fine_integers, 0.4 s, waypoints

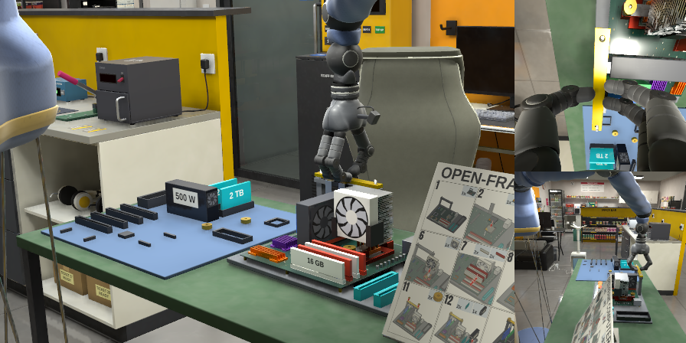R 691 -541 143, 0 0 -100, -89 46 0, 12, tips 0 -20 159, 15 15 161, -15 15 161. Base. Camera -961 -948 577, 91 34 -24, 34 -94 -4
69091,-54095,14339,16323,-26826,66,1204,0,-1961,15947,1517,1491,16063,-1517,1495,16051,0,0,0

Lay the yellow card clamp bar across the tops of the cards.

69086,-54006,14172,16313,-26840,72,1401,0,-2158,15939,1517,1650,16081,-1517,1652,16071,0,-7,-5
